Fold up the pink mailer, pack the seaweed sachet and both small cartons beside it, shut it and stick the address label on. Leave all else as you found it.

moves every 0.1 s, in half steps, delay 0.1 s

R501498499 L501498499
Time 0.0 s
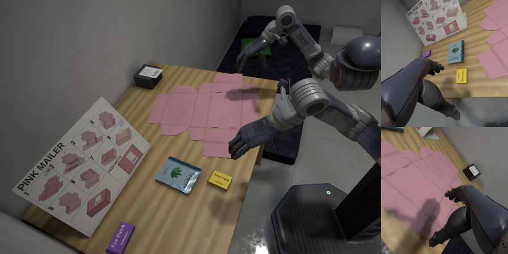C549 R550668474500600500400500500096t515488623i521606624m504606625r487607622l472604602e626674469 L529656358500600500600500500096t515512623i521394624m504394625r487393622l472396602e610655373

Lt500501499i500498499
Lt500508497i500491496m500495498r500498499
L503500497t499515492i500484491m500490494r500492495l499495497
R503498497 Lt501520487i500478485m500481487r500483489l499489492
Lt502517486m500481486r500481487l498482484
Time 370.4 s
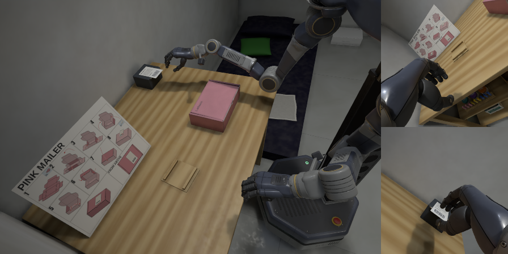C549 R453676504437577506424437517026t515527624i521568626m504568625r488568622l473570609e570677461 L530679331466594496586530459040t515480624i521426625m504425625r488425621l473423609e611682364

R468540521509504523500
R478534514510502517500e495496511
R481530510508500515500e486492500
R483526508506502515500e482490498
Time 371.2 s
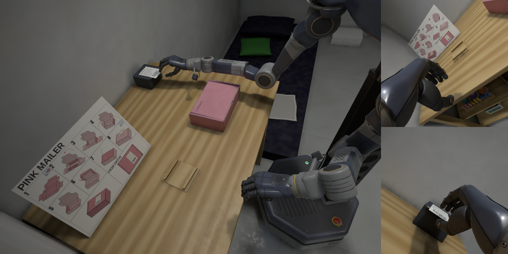C549 R443687510422561514440421513026t515527624i521568626m504568625r488568622l473570609e566674464 L530679331466594496586530459040t515480624i521426625m504425625r488425621l473423609e611682364

R500500502
R489508509502500504500
R478516516505500507500
R472516517505500509500
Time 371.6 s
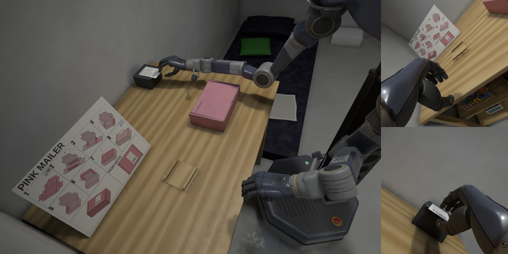C549 R441688512421560514442420512026t515527624i521568626m504568625r488568622l473570609e564673464 L530679331466594496586530459040t515480624i521426625m504425625r488425621l473423609e611682364

R472512515503500506500
R478506514502500504500
R483502510
R491500505
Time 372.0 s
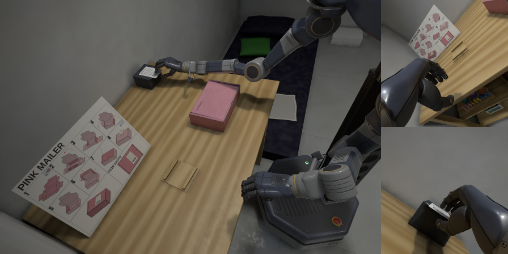C549 R435691515418556515445417511026t515527624i521568626m504568625r488568622l473570609e554666467 L530679331466594496586530459040t515480624i521426625m504425625r488425621l473423609e611682364

hold
hold
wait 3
R502496496
hold
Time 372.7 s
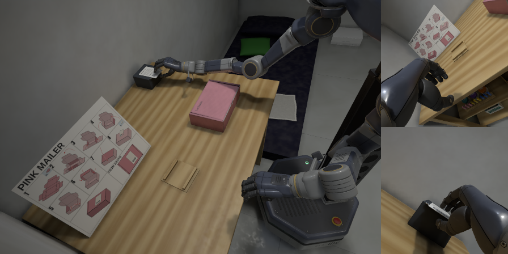C549 R434691516419556515445417510026t515527624i521568626m504568625r488568622l473570609e552664468 L530679331466594496586530459040t515480624i521426625m504425625r488425621l473423609e611682364

hold
hold
Rt500505500i500494500m500495500r500494500l500495500
hold
Ri500493499r500494500l500495500
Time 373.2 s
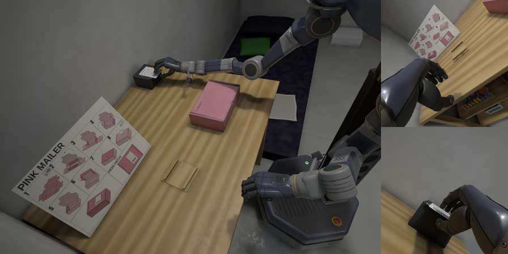C549 R434691515419556515445417510021t515529624i521565626m504565625r488565622l473568609e552664468 L530679331466594496586530459040t515480624i521426625m504425625r488425621l473423609e611682364

Rt500504500i500493499m500495500r500494500l500495500
Rt500504500i500494500m500495500r500494500l500495500
Rt500504500m500495500r500494500l500495500
Rt500504500i500495500m500495500r500494500l500494500
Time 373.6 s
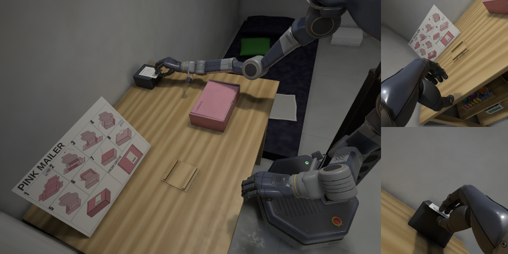C549 R434691515419556515445417510009t515534624i521557626m504559625r488558622l473561609e552664468 L530679331466594496586530459040t515480624i521426625m504425625r488425621l473423609e611682364

Rt500504500i500494500m500495500r500494500l500494500
Rt500504500m500495500l500494500
Rt499500500i500499499m500495500
R502498498t500505498i500496498m500500499r500496499l500495500
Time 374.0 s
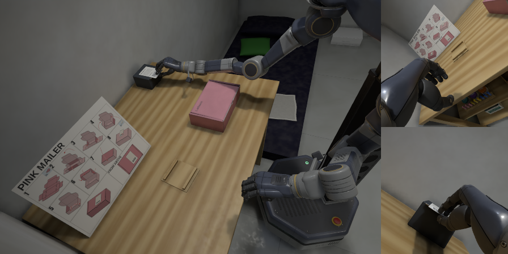C549 R434691515418556515445417510002t515536625i521553626m504554625r488552622l472554610e552664468 L530679331466594496586530459040t515480624i521426625m504425625r488425621l473423609e611682364

Rt501511496i500494497m500499498
Rt502516494i499492497m501498498
hold
Ri499492497r501496498
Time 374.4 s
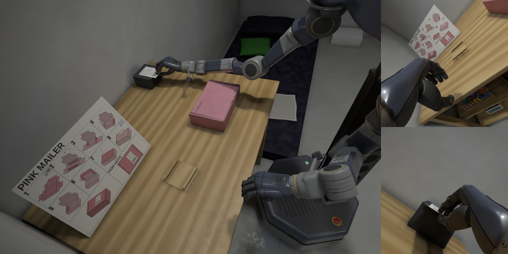C549 R434690515418556516445417510000t515538624i521553625m504553624r487550622l472550610e552664468 L530679331466594496586530459040t515480624i521426625m504425625r488425621l473423609e611682364

Rt501512496
hold
Ri499491497m500498499
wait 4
R500494500
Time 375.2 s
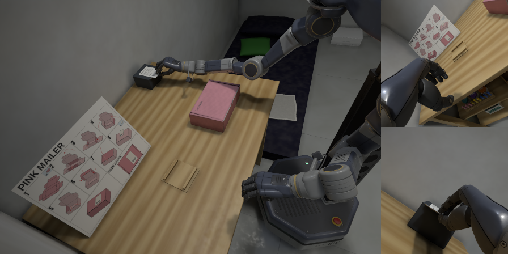C549 R434690515418555515445417510000t515539624i521552626m504553624r487550622l472550610e552664468 L530679331466594496586530459040t515480624i521426625m504425625r488425621l473423609e611682364

R496480504
R493472505498500496500
R498470504495500489500
R504468498494500485500r500499500e526516521
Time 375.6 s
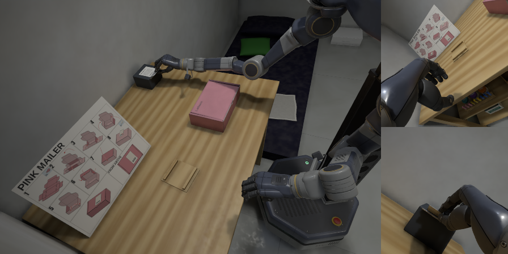C549 R433686516420558515443419511000t515540623i521552626m505552624r488548621l472550610e552664468 L530679331466594496586530459040t515480624i521426625m504425625r488425621l473423609e611682364

R509466495494500485500
R511466495493500487500
R509464493493500487500t502509497m500497499l500499500e515500530
R507466493491500487500e507496523
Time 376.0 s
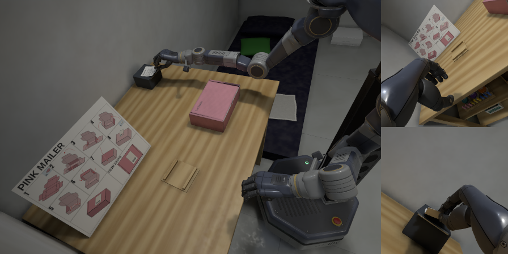C549 R434680515427567512434426514000t515541623i521551626m504553624r488547621l472550610e558667474 L530679331466594496586530459040t515480624i521426625m504425625r488425621l473423609e611682364

R507468493491500487500
R511470495492500485500
R511470495492500485500
R513468495492500483500
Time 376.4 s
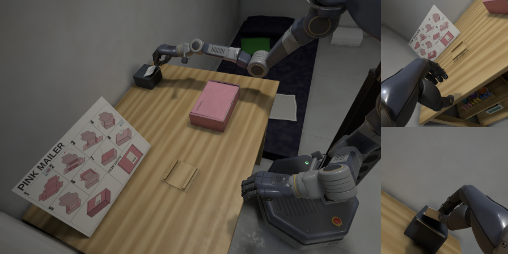C549 R436674514435575507427435519000t515541623i521551626m504553624r488547621l472549610e559666476 L530679331466594496586530459040t515480624i521426625m504425625r488425621l473423609e611682364

R517452492487500474500
R526434485482500464500m500496498
R532438467486500466500
R535458443491496477500
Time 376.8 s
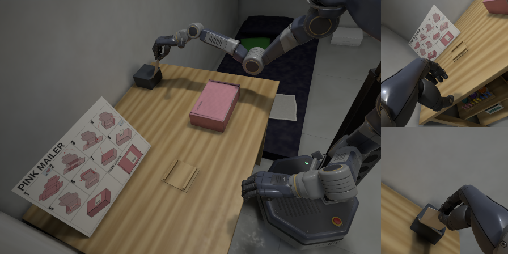C549 R441663511452588499415454525000t515541623i521551626m504552624r488547621l472549610e553661477 L530679331466594496586530459040t515480624i521426625m504425625r488425621l473423609e611682364

R535480417493492489500
R535494401496488496500
R536500393498488500500
R536500393498488502500
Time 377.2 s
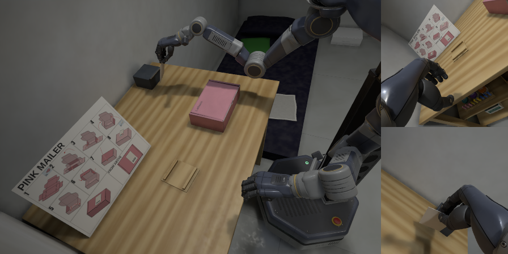C549 R448659493459591493410461521000t515541623i521551626m504552624r488547621l472549610e554664473 L530679331466594496586530459040t515480624i521426625m504425625r488425621l473423609e611682364

R536500395498488500500
R536500395498488500500
R536500395498488500500
R538500396498488500500
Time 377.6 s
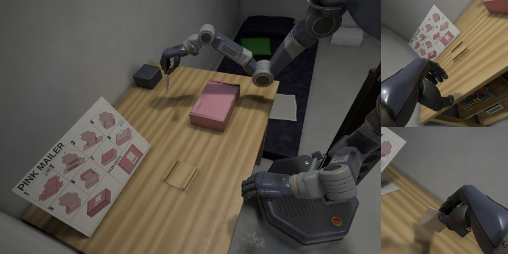C549 R456659470459591488409461514000t515541623i521551626m504552624r488547621l472549610e561671465 L530679331466594496586530459040t515480624i521426625m504425625r488425621l473423609e611682364

R538500398498488500500
R536498397498488500500t502508497m500495497
R536498397498488502500
R535500399498488502500
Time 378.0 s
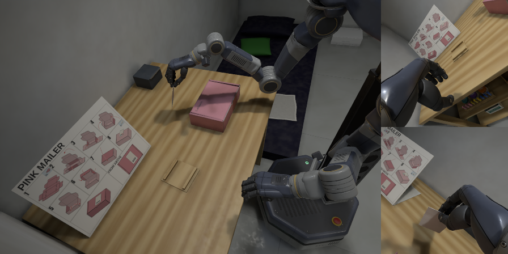C549 R464659446460590484408460507000t515541623i521551626m504552624r488547621l472549610e566675459 L530679331466594496586530459040t515480624i521426625m504425625r488425621l473423609e611682364

R535498399498490500500
R537498400500490500500
R537498400500488500500
R535500399498488500500
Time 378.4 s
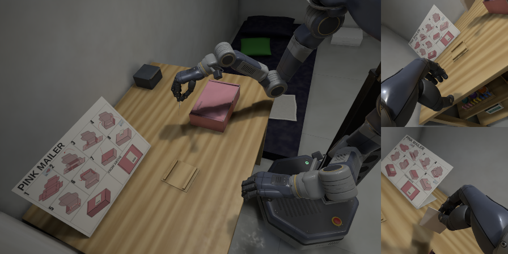C549 R472659424461590480408460500000t515540623i521551625m504551623r488547621l472549610e570677453 L530679331466594496586530459040t515480624i521426625m504425625r488425621l473423609e611682364

R535498399498488502500
R535498399498490502500
R535498399498490500500
R535498403498490500500
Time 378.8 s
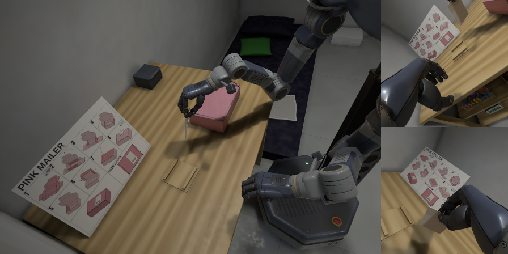C549 R480659401462589476409459493000t515540623i521551625m504551623r488547621l472549610e571677448 L530679331466594496586530459040t515480624i521426625m504425625r488425621l473423609e611682364

R523498440498492500500
R510500481
R502500500
hold
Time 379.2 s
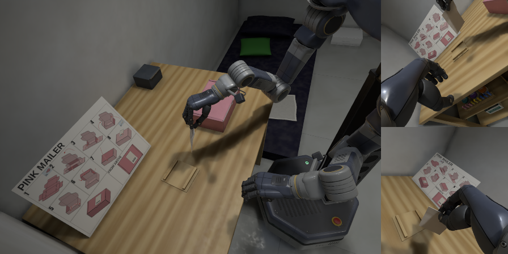C549 R484659390464589473409460489000t515540623i521551625m504551623r488547621l472549610e570677445 L530679331466594496586530459040t515480624i521426625m504425625r488425621l473423609e611682364

R502498502
hold
R502498502
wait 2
R502500502
hold
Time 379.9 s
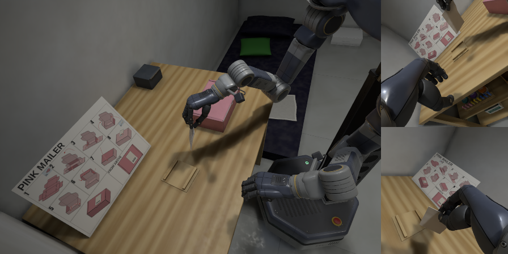C549 R483659390464589473409460489000t515540623i521551625m504551623r488547621l472549610e570677445 L530679331466594496586530459040t515480624i521426625m504425625r488425621l473423609e611682364

hold
B500500497
B499500488
B499501475
Rt501508498 B498501461
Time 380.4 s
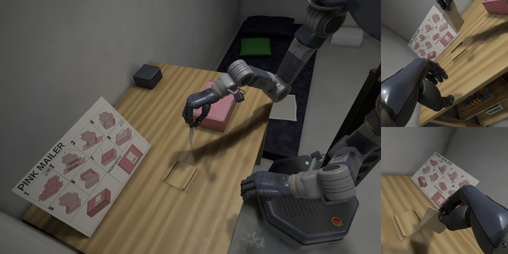C549 R483659392463589474409460490000t515540623i521551625m504551623r488547621l472549610e571677446 L529679333466594497586530458040t515480624i521426625m504425625r488425621l473423609e611682364

B498501449
R502498502 B497501439
B497501433
Rt501509497i500491497m501495497 B497502430
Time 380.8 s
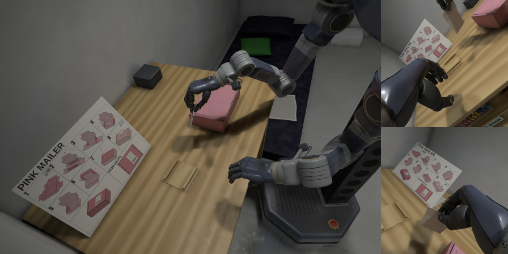C549 R484659414460589480409460504000t515540624i521551625m504551623r488547621l472549610e579677454 L521679348466594502578530445040t515480624i521426625m504425625r488425621l473423609e606682367

B497502430
B496501432
B497501438
B497501446
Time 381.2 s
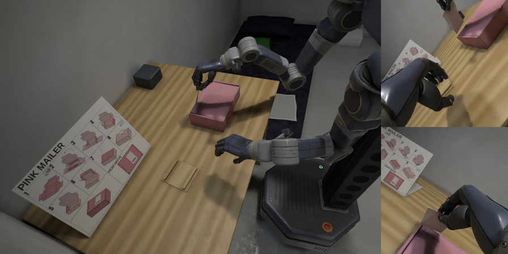C549 R491659440457589488411460521000t515540624i522551626m504551623r488547621l472549610e593677462 L514679368467594509566530431040t515480624i521426625m504425625r488425621l473423609e601682372

B498501457
B499501470
B499501484
hold
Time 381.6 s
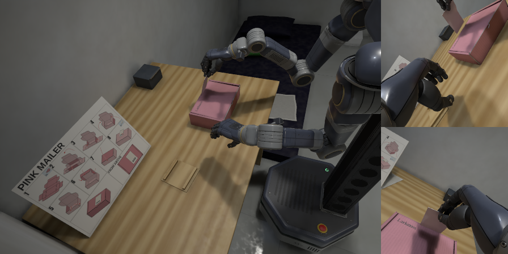C549 R500659461455589495416460536000t515540624i522551626m505551623r488547621l472549610e602677466 L511679387468594514554530421040t515480624i521426625m504425625r488425621l473423609e598682375

hold
hold
hold
R505504502499500503500 L491494510498506501500t500501500r500502500l500502500
